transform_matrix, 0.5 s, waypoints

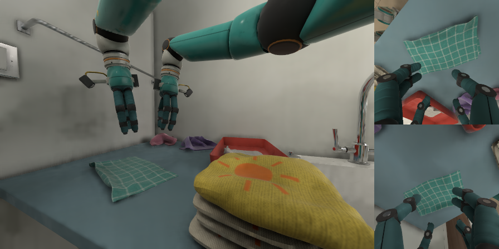R 598 51 142, -2 14 -99, -92 -39 -4, 61, tips 0 -40 146, 12 38 147, -12 38 147. L 542 136 140, 9 -12 -99, 92 39 4, 60, tips 0 39 146, 12 -38 147, -12 -38 147. Base. Head -3 3. Camera 194 -5 159, 100 -5 -5, -5 -100 0
right matrix: 0.393 -0.919 -0.020 0.598 -0.909 -0.392 0.145 0.051 -0.141 -0.039 -0.989 0.142; gripper: 0.061; thumb: 0.000 -0.040 0.146; index: 0.012 0.038 0.147; middle: -0.012 0.038 0.147
left matrix: -0.379 0.921 0.093 0.542 0.914 0.389 -0.120 0.136 -0.147 0.040 -0.988 0.140; gripper: 0.060; thumb: 0.000 0.039 0.146; index: 0.012 -0.038 0.147; middle: -0.012 -0.038 0.147
base: 0.000 0.000 0.000
head: -0.051 0.050

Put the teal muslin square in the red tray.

right matrix: 0.393 -0.920 -0.019 0.599 -0.909 -0.391 0.146 0.051 -0.142 -0.040 -0.989 0.141; thumb: 0.000 -0.040 0.145; index: 0.012 0.038 0.146; middle: -0.012 0.039 0.146
left matrix: -0.379 0.921 0.092 0.542 0.914 0.388 -0.118 0.136 -0.145 0.040 -0.989 0.140; gripper: 0.059
base: 0.027 -0.043 0.162
head: -0.049 0.051
